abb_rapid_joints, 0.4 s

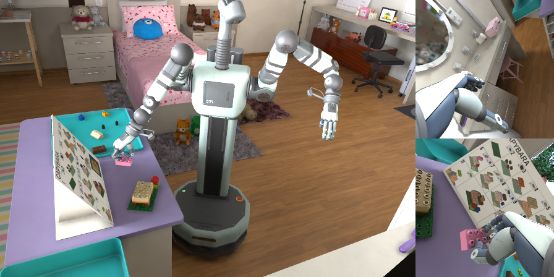R joints 137 -16 -24 122 -1 10 45, 476 -348 876, 2 -3 -100, 70 -72 3, 15, tips 14 20 91, 14 58 92, 5 37 56, -8 35 50. L joints 154 3 -86 121 -71 -20 -37, 323 460 1041, 0 0 -100, -100 0 0, 81, tips 13 10 103, 18 -89 104, 3 -90 105, -11 -90 102. Torso joints 662. Base. Camera 1516 100 1688, -84 -8 -53, -14 99 6
T_ROB_R: MoveAbsJ [137.1,-15.5,-23.9,122.4,-0.6,9.7,44.6], vmax, fine, tool0;
T_ROB_R: g_MoveTo 15.4;
T_ROB_R: Set_thumb [14.0,19.6,90.8];
T_ROB_R: Set_index [14.0,58.1,91.9];
T_ROB_R: Set_middle [5.5,37.0,56.3];
T_ROB_R: Set_ring [-8.3,35.0,49.7];
T_ROB_L: MoveAbsJ [154.1,3.1,-86.2,121.3,-70.9,-20.2,-37.0], vmax, fine, tool0;
T_ROB_L: g_MoveTo 80.6;
T_ROB_L: Set_thumb [12.6,10.3,103.3];
T_ROB_L: Set_index [17.7,-89.0,104.3];
T_ROB_L: Set_middle [3.3,-89.5,105.3];
T_ROB_L: Set_ring [-10.6,-90.1,102.1];
Set_torso [662.4];
Set_base [0.0,0.0,0.0];

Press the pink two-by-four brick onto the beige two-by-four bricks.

T_ROB_R: MoveAbsJ [134.4,-11.2,-3.8,104.4,18.1,-3.4,44.4], vmax, fine, tool0;
T_ROB_R: g_MoveTo 0.1;
T_ROB_R: Set_thumb [14.1,23.1,89.3];
T_ROB_R: Set_index [15.0,53.0,90.0];
T_ROB_R: Set_middle [5.5,37.4,54.3];
T_ROB_R: Set_ring [-8.3,36.0,48.3];
T_ROB_L: MoveAbsJ [154.1,3.2,-86.2,121.4,-70.8,-20.1,-37.1], vmax, fine, tool0;
Set_base [0.1,0.1,0.0];
